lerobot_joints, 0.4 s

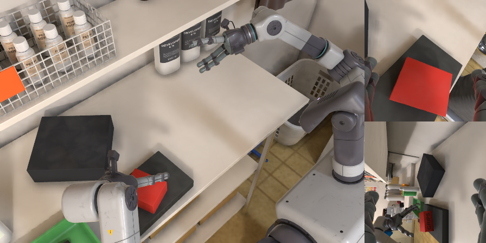R joints 101 45 -53 97 -76 50 -34, 688 -26 221, 42 85 -31, 11 -39 -92, 126, tips 0 -75 146, 12 74 147, -12 74 147. L joints -3 81 63 125 129 -83 82, 526 343 133, 29 -66 -69, -78 -58 23, 126, tips 0 75 146, 12 -74 147, -12 -74 147. Torso joints 73. Camera 117 557 912, 46 -42 -78, -67 -74 0
{"right_j1.pos": 100.7, "right_j2.pos": 44.7, "right_j3.pos": -52.8, "right_j4.pos": 96.8, "right_j5.pos": -76.1, "right_j6.pos": 49.9, "right_j7.pos": -33.8, "right_grip.pos": 100, "right_thumb_x.pos": 0.0, "right_thumb_y.pos": -74.9, "right_thumb_z.pos": 145.6, "right_index_x.pos": 11.5, "right_index_y.pos": 73.7, "right_index_z.pos": 146.7, "right_middle_x.pos": -11.5, "right_middle_y.pos": 73.7, "right_middle_z.pos": 146.7, "left_j1.pos": -3.2, "left_j2.pos": 81.3, "left_j3.pos": 62.5, "left_j4.pos": 125.2, "left_j5.pos": 128.9, "left_j6.pos": -83.4, "left_j7.pos": 81.8, "left_grip.pos": 100, "left_thumb_x.pos": 0.0, "left_thumb_y.pos": 74.8, "left_thumb_z.pos": 146.0, "left_index_x.pos": 11.5, "left_index_y.pos": -74.0, "left_index_z.pos": 146.8, "left_middle_x.pos": -11.5, "left_middle_y.pos": -74.0, "left_middle_z.pos": 146.9, "t1.pos": 73.1}

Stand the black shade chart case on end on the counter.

{"right_j1.pos": 102.3, "right_j2.pos": 28.5, "right_j3.pos": -59.1, "right_j4.pos": 82.1, "right_j5.pos": -82.4, "right_j6.pos": 44.2, "right_j7.pos": -28.9, "right_grip.pos": 100, "right_thumb_x.pos": 0.0, "right_thumb_y.pos": -74.9, "right_thumb_z.pos": 145.6, "right_index_x.pos": 11.5, "right_index_y.pos": 73.6, "right_index_z.pos": 146.8, "right_middle_x.pos": -11.5, "right_middle_y.pos": 73.6, "right_middle_z.pos": 146.8, "left_j1.pos": -5.6, "left_j2.pos": 94.2, "left_j3.pos": 58.7, "left_j4.pos": 114.7, "left_j5.pos": 129.3, "left_j6.pos": -84.9, "left_j7.pos": 97.8, "left_grip.pos": 100, "left_thumb_x.pos": 0.0, "left_thumb_y.pos": 74.1, "left_thumb_z.pos": 146.0, "left_index_x.pos": 11.5, "left_index_y.pos": -73.9, "left_index_z.pos": 147.0, "left_middle_x.pos": -11.5, "left_middle_y.pos": -74.0, "left_middle_z.pos": 147.1, "t1.pos": 73.0}
